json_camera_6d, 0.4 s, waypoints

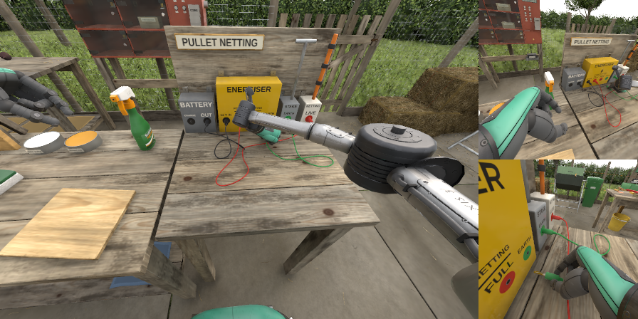R 113 -95 664, -3 26 97, 100 1 2, 1, tips 15 35 124, 16 59 126, 7 44 65, -10 41 57, -22 41 52. L -373 -91 327, 63 53 57, 5 71 -70, 11, tips 15 -28 125, 15 -66 125, 6 -43 74, -10 -40 66, -21 -39 60. Base. Head -5 32. Camera 418, 2 -71 -70
{"right": {"position": [0.113, -0.095, 0.664], "rotation": [0.008, -0.967, 0.256, 1.000, 0.015, 0.024], "gripper": 0.001, "thumb": [0.015, 0.035, 0.124], "index": [0.016, 0.059, 0.126], "middle": [0.007, 0.044, 0.065], "ring": [-0.010, 0.041, 0.057], "little": [-0.022, 0.041, 0.052]}, "left": {"position": [-0.373, -0.091, 0.327], "rotation": [0.777, -0.468, -0.421, 0.045, 0.709, -0.704], "gripper": 0.011, "thumb": [0.015, -0.028, 0.125], "index": [0.015, -0.066, 0.125], "middle": [0.006, -0.043, 0.074], "ring": [-0.010, -0.040, 0.066], "little": [-0.021, -0.039, 0.060]}, "base": [0.000, 0.000, 0.000], "head": [-0.087, 0.560]}

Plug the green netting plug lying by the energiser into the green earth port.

{"right": {"position": [0.124, -0.120, 0.604], "rotation": [0.017, -0.966, 0.256, 1.000, 0.022, 0.019], "gripper": 0.000, "thumb": [0.016, 0.046, 0.121], "index": [0.017, 0.047, 0.122], "middle": [0.007, 0.045, 0.063], "ring": [-0.010, 0.041, 0.057], "little": [-0.021, 0.041, 0.051]}, "left": {"position": [-0.373, -0.092, 0.326], "rotation": [0.778, -0.469, -0.418, 0.046, 0.706, -0.706], "gripper": 0.012, "thumb": [0.016, -0.027, 0.125], "index": [0.015, -0.066, 0.126], "middle": [0.006, -0.043, 0.074], "ring": [-0.010, -0.041, 0.066], "little": [-0.021, -0.039, 0.060]}, "base": [0.000, 0.000, 0.001], "head": [-0.087, 0.560]}
